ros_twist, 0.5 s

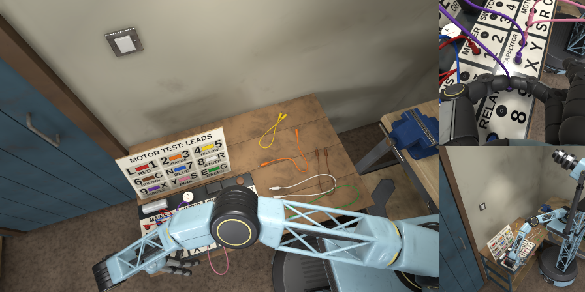R 235 691 93, 29 -65 -71, -92 -40 -1, 0, tips 0 -16 156, 30 95 176, 0 5 158, -30 108 170. Camera 108 483 1172, 42 0 -91, -14 -99 -6

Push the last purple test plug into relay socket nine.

twist: {linear: {x: -0.001, y: 0.002, z: 0.030}, angular: {x: 0.00, y: 0.00, z: 0.00}}
gripper: {position: 0.026}
thumb: {thumb_x: 0.000, thumb_y: -0.032, thumb_z: 0.008}
index: {index_x: 0.000, index_y: 0.054, index_z: -0.037}
middle: {middle_x: 0.000, middle_y: 0.054, middle_z: 0.012}
ring: {ring_x: 0.000, ring_y: 0.031, ring_z: -0.026}
